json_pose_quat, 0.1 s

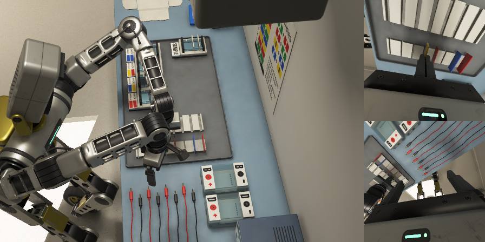R 490 -45 332, 0 0 -100, 0 -100 0, 110. L 424 206 83, 1 0 -100, 92 39 1, 2. Base. Camera 748 -671 1559, -16 54 -83, 96 29 0
{"right": {"position": [0.490, -0.045, 0.332], "rotation": [0.000, -1.000, 0.000, 0.000], "gripper": 0.110}, "left": {"position": [0.424, 0.206, 0.083], "rotation": [0.003, 0.554, 0.833, 0.002], "gripper": 0.002}, "base": [0.000, 0.000, 0.000]}

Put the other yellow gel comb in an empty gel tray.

{"right": {"position": [0.490, -0.044, 0.332]}, "left": {"position": [0.404, 0.247, 0.103], "rotation": [0.001, 0.554, 0.832, 0.001], "gripper": 0.000}}
